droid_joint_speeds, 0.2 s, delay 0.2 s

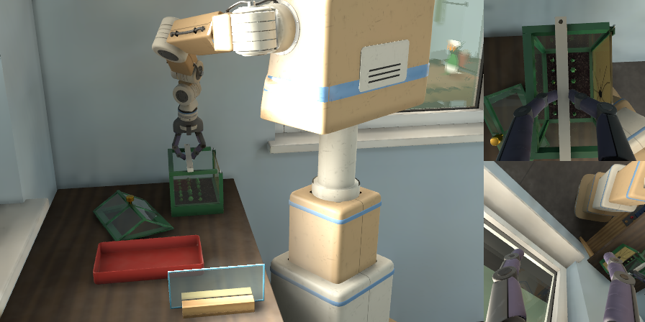R joints -11 135 27 129 -66 39 56, 279 -375 1222, 0 0 -100, -11 99 0, 126, tips 0 -74 146, 0 74 147. L joints 85 5 -125 62 -40 2 -150, 509 106 909, 25 -17 -95, -56 -83 0, 10, tips 0 12 145, 0 -15 146. Torso joints 638. Base. Camera -846 1102 1490, 70 -63 -34, -67 -74 -1

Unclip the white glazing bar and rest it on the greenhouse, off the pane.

[0.00, 0.00, 0.00, 0.00, 0.00, 0.00, 0.00, 0.00, 0.000, 0.000, 0.000, 0.000, 0.000, 0.000, 0.15, 0.07, 0.06, 0.20, -0.10, -0.01, 0.07, 0.88, 0.000, 0.066, 0.020, 0.000, -0.090, 0.039, 0.000, 0.000, 0.000, 0.00]
